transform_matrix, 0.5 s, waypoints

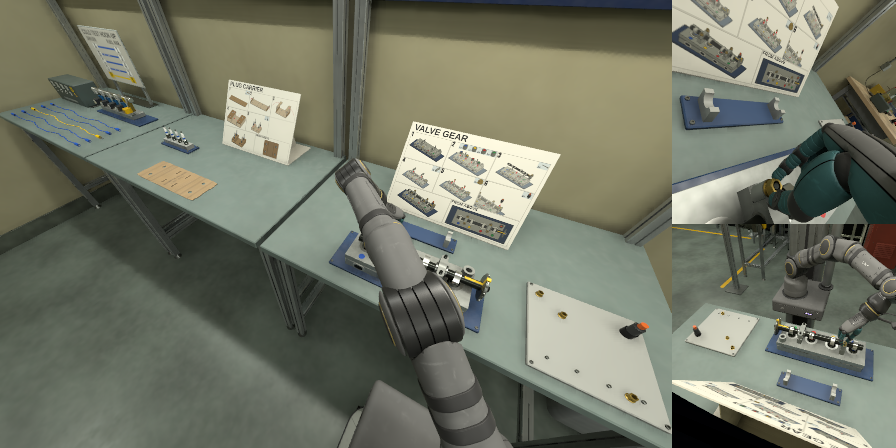R 482 300 105, 0 0 -100, 51 -86 0, 3, tips 6 28 104, 14 49 105, 6 38 53. Base. Camera 11 200 596, 61 34 -71, 49 -87 0
matrix: 0.861 0.509 0.000 0.482 0.509 -0.861 -0.001 0.300 -0.001 0.001 -1.000 0.105; gripper: 0.003; thumb: 0.006 0.028 0.104; index: 0.014 0.049 0.105; middle: 0.006 0.038 0.053
base: 0.000 0.000 0.000

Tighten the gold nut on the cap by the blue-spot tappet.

matrix: 0.862 0.507 -0.002 0.481 0.507 -0.862 0.000 0.300 -0.002 -0.001 -1.000 0.106; gripper: 0.011; thumb: 0.010 0.023 0.104; index: 0.013 0.057 0.105; middle: 0.006 0.038 0.057
